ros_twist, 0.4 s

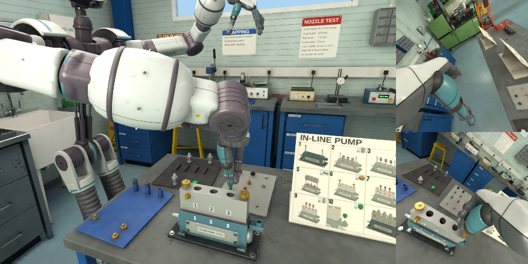R 737 -250 213, 0 0 -100, 0 100 0, 0, tips 22 51 152, 33 63 154, 9 63 154. L 637 370 632, -1 0 -100, -96 -27 1, 119, tips 21 14 152, 30 -130 154, 6 -130 154. Base. Camera 873 -817 540, -36 88 -32, 93 37 -3

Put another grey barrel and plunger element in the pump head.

right_twist: {linear: {x: -0.073, y: 0.026, z: 0.040}, angular: {x: 0.00, y: 0.00, z: 0.04}}
right_gripper: {position: 0.032}
right_thumb: {thumb_x: -0.003, thumb_y: -0.084, thumb_z: 0.010}
right_index: {index_x: 0.006, index_y: 0.065, index_z: 0.007}
right_middle: {middle_x: 0.001, middle_y: 0.064, middle_z: 0.008}
left_twist: {linear: {x: 0.000, y: 0.000, z: 0.000}, angular: {x: 0.00, y: 0.00, z: 0.00}}
left_gripper: {position: 0.119}
left_thumb: {thumb_x: 0.000, thumb_y: 0.000, thumb_z: 0.000}
left_index: {index_x: 0.000, index_y: 0.000, index_z: 0.000}
left_middle: {middle_x: 0.000, middle_y: 0.000, middle_z: 0.000}
cmd_vel: {linear: {x: 0.000, y: 0.000}, angular: {z: 0.000}}
